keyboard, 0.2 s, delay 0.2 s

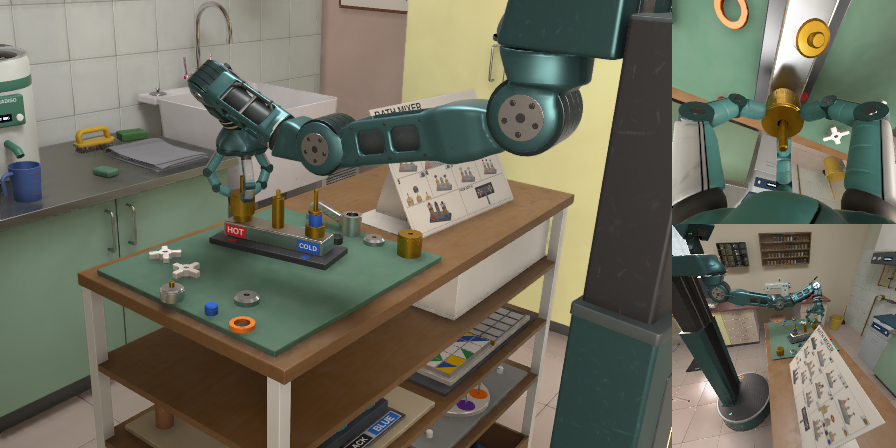R -166 468 1366, 0 100 1, -65 0 -76, 41, tips 0 -30 137, 24 14 135, -24 14 136. Base. Camera 568, 1 35 94, 100 -4 0

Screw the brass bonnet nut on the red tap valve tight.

> q17 z4 thumb 0 -2 0 index 1 2 1 middle -2 1 0
